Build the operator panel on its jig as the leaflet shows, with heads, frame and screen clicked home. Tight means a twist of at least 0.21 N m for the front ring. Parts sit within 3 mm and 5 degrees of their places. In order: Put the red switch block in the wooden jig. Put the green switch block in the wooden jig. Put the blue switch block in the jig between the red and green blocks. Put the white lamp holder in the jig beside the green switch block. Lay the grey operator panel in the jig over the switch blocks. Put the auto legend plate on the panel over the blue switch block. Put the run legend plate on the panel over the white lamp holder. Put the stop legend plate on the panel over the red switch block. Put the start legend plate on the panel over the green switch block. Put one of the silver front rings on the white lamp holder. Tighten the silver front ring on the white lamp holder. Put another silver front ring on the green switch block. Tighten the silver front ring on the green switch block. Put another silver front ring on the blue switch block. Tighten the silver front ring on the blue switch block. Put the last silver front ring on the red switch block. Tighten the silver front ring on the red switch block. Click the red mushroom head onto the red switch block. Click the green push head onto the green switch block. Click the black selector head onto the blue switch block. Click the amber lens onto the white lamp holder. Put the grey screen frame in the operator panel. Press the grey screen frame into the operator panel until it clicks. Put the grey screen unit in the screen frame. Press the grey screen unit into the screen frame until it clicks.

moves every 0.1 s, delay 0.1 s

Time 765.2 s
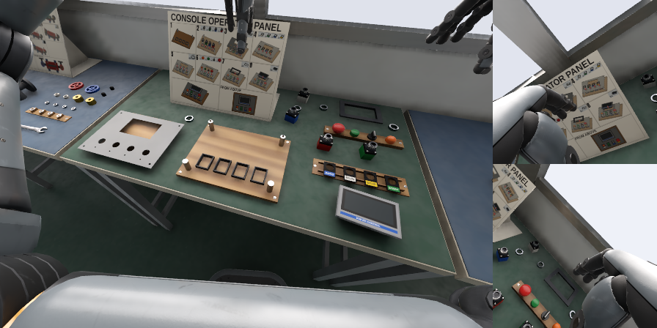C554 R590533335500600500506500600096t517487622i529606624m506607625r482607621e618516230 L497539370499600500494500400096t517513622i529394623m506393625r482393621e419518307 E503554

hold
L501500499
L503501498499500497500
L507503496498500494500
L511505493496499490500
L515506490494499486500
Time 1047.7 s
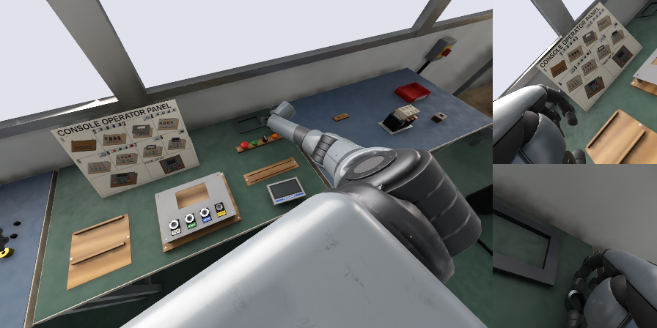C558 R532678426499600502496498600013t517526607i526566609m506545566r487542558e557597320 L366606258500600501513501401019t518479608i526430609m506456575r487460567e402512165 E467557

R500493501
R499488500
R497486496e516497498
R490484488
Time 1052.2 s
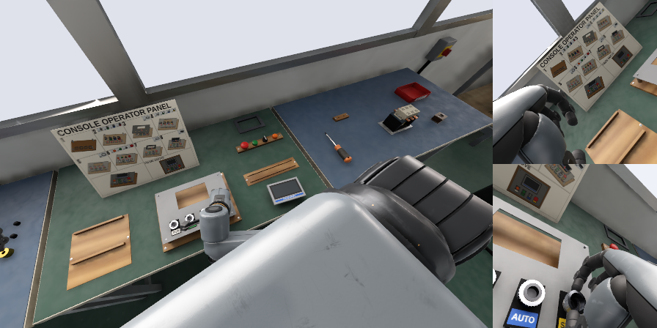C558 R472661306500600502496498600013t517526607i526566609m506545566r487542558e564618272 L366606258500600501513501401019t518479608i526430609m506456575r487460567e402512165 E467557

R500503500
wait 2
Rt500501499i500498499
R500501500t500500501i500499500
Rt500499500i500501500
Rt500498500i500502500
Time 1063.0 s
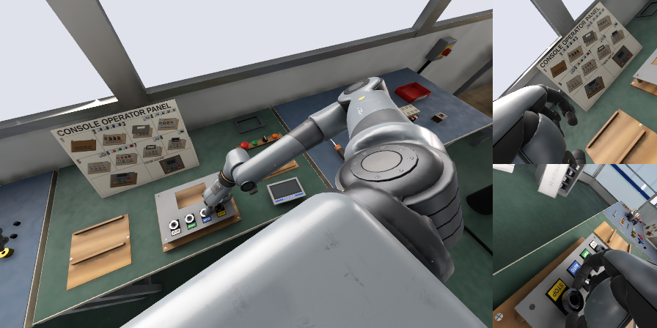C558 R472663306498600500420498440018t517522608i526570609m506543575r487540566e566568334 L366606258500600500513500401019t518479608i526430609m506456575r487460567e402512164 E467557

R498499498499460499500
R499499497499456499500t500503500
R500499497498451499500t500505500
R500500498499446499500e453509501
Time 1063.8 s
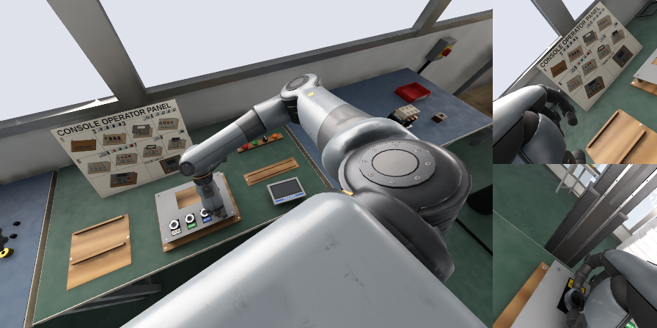C558 R472664305500600497537498407014t517527608i526571609m506543575r487540566e533568338 L366606258500600500513500401019t518479608i526430609m506456575r487460567e402512164 E467557

R502500502500552500500t501507497i499489496m500500498r500501498
R503500502500555501500t502515494i499484493m500500497r500500497
R501499502500552501500t502516494i499485493m500500497r500500497e541488499
R500499502500546500500t504517493i499483492m500500497r500500497
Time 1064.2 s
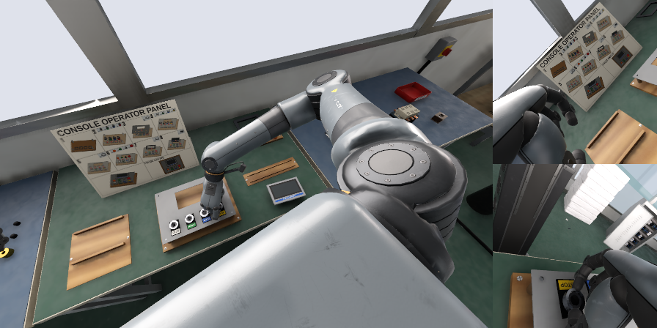C558 R471663306499600499466499406011t516528607i526568608m506543572r487540564e547566339 L366605258500600501513501401019t518479608i526430609m506456575r487460567e401512164 E467557

R500499502500541500500m500500497r500500497
R500499501500536501500m500500497r500500497e533505490
R500499500500533502500m500500497r500500497e542526479
R501499499500532501500t503516493i499484492m500500497
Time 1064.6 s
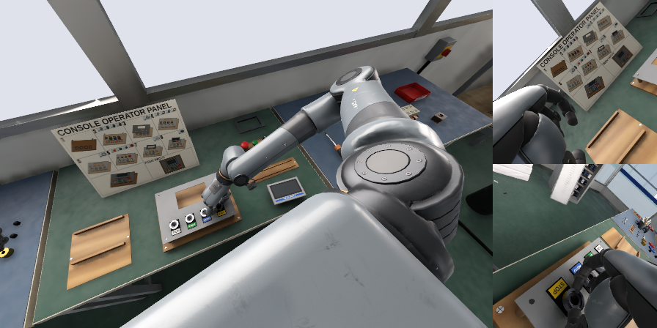C558 R472663306499600499419499441010t516529607i526568609m506543568r487540560e561563337 L366606258500600501513501401019t518479608i526430609m506456575r487460567e402512165 E467557

R501500499500534501500t504517492i499483491m500500497r500501498
R501500499500538501500m500500497r500501498 L499500499
R501500499501541501500m500501498
R501500499501547500500r500501499
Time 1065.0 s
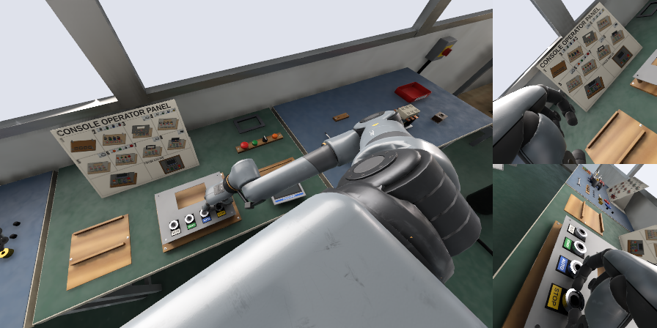C558 R472663306498600499400498490010t516529607i526567609m506544565r487541557e578580322 L366605258500600501513500401019t518479608i526430609m506456575r487460567e402512164 E467557

R501500499501554500500
R501500499502557500500 L500500500
R501500499502558500500t504514494i499487493e481549426
R501500499502559499500t501505498i499495498
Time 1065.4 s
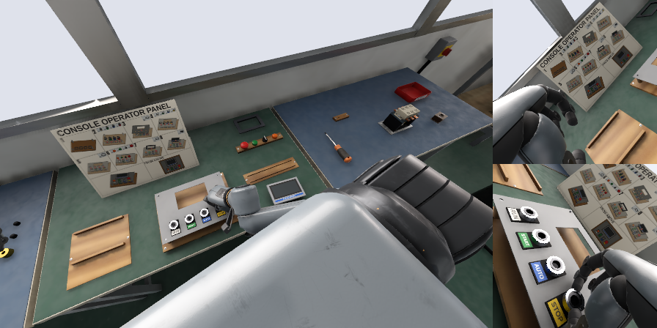C558 R472663306498600500417498556011t516529607i526567609m506544564r487542557e583603292 L366605258500600501513501401019t518479608i526430609m506456575r487460567e402512164 E467557

R501500499502553499500t500499500i500501500
R500500500501515499500t500499500e487509485
R500501501500470499500t500498500i500502500
R501501503500448499500t500497501i500503500e535467556
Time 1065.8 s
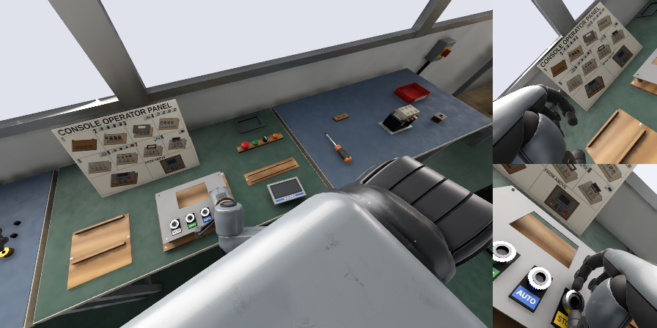C557 R473662307499600502464498593013t515527608i526568609m506544564r487542557e573615273 L366606258500600501513501401019t518479608i526430609m506456575r487460567e403512165 E467557

R501501503499444500500
R499500501498443500500t500498500i500501500
R497499500498443500500t501498499m500499504r500499504e500445576
R497499500499449500500m500499505r500499505
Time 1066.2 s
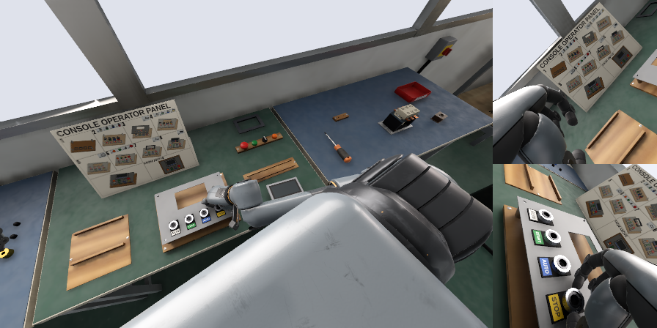C558 R472663306498600501404498527017t515524608i526571609m506544564r487542557e583599299 L366605258500600500513501401019t518479608i526430609m506456575r487460567e401512164 E467557

R498499502499457500500t501499500m500500506r500499505
R499499502498460500500t501499500m500500506r500499505
R499499502498463500500m500500505r500499504
R499499501499466500500r500500503
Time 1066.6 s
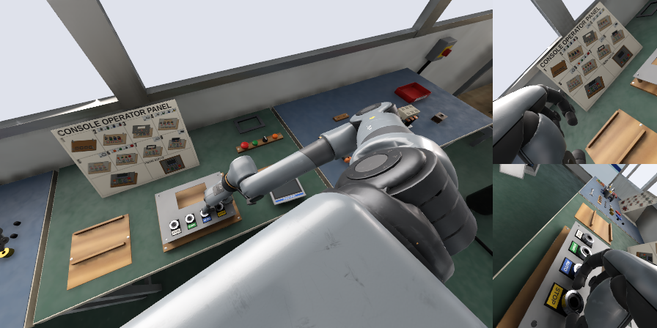C558 R472663306498600500405498470018t516522608i526570609m506544571r487541563e575577325 L366606258500600501513501401019t518479608i526430609m506456575r487460567e402512165 E467557

R499500501499467499500m500500502r500500502
R499501500500466499500e459478519
R498500498499462499500e471503507
R500499496498459499500t500501500
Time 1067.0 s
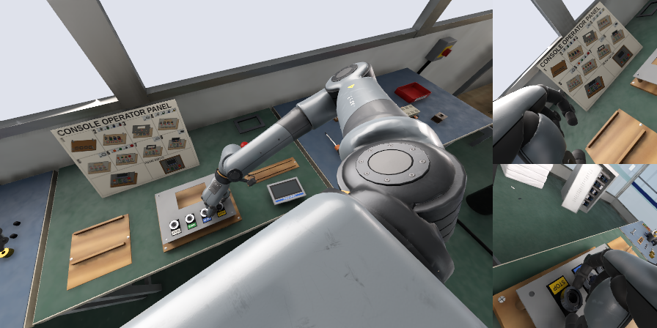C558 R472663307498600500437499423019t517522608i526571609m506543575r487540566e558562338 L366606258500600500513500401019t518479608i526430609m506456575r487460567e402512165 E467557

R501499497498453499500t500505500
R500500497499447499500
R499500497499443499500
R498500497500443499500e448505497
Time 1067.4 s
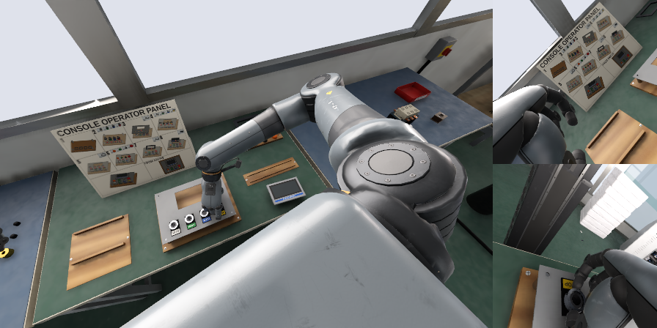C558 R472664306499600498503498400014t517526608i526571609m506543575r487540566e544568339 L366606258500600500513501401019t518479608i526430609m506456575r487460567e402512164 E467557

R498499498500476499500
R499499499500521499500t500501500
R502500500500549500500t501501499i500495499e541497502
R503499502499556500500t501508497i499489496m500500497r500500497
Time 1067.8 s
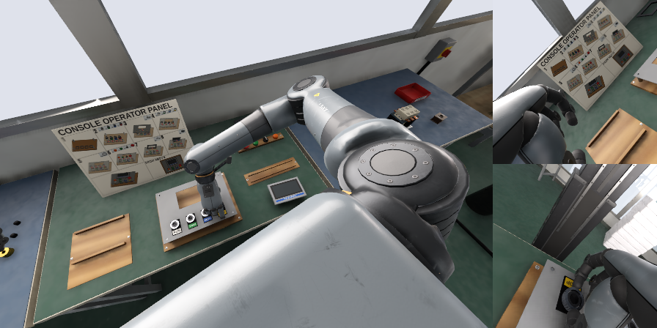C557 R472664306500600499512499401013t517527608i526571609m506543575r487540567e537569339 L366606258500600501513501401019t518479608i526430609m506456575r487460567e403512165 E467557

R502499502499553501500t503515493i499483492e544489499
R500499501500548501500t503515494i499484492m500500497r500500497
R499499501500544500500t503516494i499483492m500500497r500500497
R500499501500539501500m500500497r500500497
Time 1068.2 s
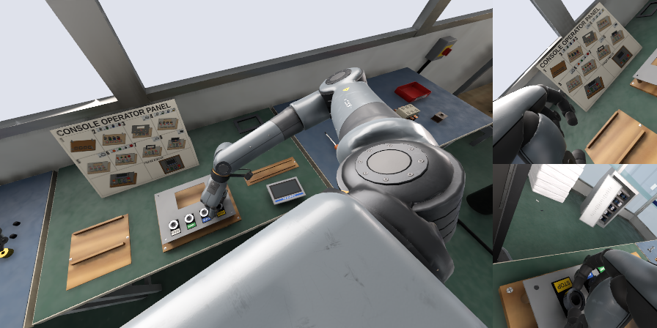C558 R472663306500600499440499420011t517529607i526568609m506543571r487540563e554565338 L366605258500600501513501401019t518479608i526430609m506456575r487460567e402512164 E467557

R500499500500534501500t502516493i498482491m500500497r500500497
R500499499500532501500m500500497r500500497
R500500499500533501500e543543463
R500500499500537501500t503517492m500500497r500501498
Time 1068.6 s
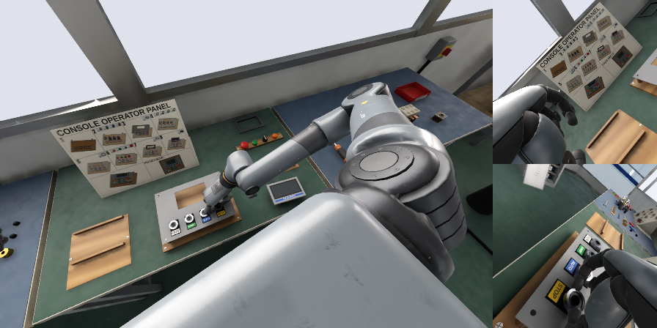C558 R472663306499600499408499461010t516529607i526568609m506544567r487540559e569570332 L366605258500600500513500401019t518479608i526430609m506456575r487460567e402512164 E467557

R501500499501539501500
R501500499502544501500
R500500500501552500500m500501498r500501499e513554431
R501500500501557500500
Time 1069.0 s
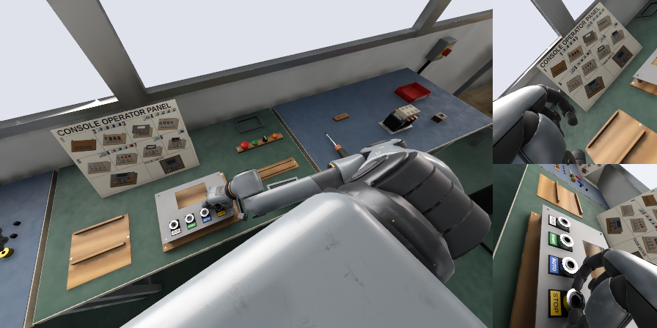C558 R472663306498600500403498523010t515529607i526568609m506544565r487541558e583591310 L366606258500600501513501401019t518479608i526430609m506456575r487460567e402512165 E467557

R501500500502558500500t504515493i499484491r500501499e484549427
R501500500502558500500t502507498i500492497
R501500500502557499500t499500500i500500501m500499501r500499501e458536441
R500500499501541499500t499499500i500501500r500499501
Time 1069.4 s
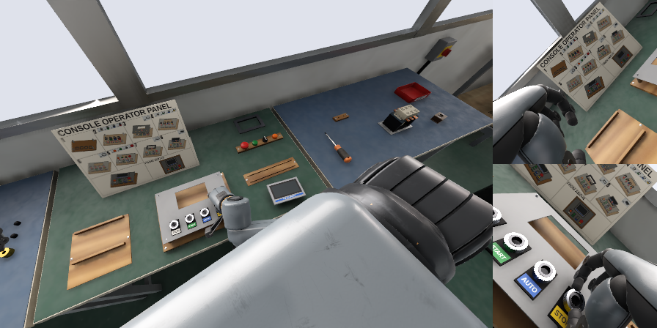C557 R473663307498600501454498589011t516528608i526567609m506545564r486542557e578611280 L366606258500600501513501401019t518479608i526430609m506456575r487460567e402512165 E467557

R500500500501518499500t500498500i500502500
R501501500t500498501i500503500
Rt500498501i500503500
R500500500500500500500i500501500
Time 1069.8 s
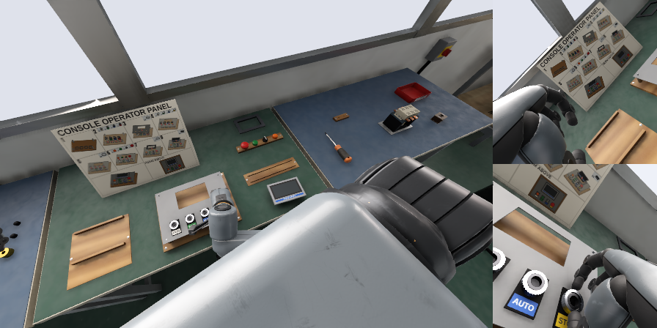C558 R473663306499600502478498598015t515526608i526570610m506544564r487541558e569617270 L366606258500600501513501401019t518479608i526430609m506456575r487460567e402512164 E467557

Rt501498499m500500503r500499502
Rt502498499i500500499m500500506r500499505
R498500499m500500506r500499506
Rm500500506r500500506
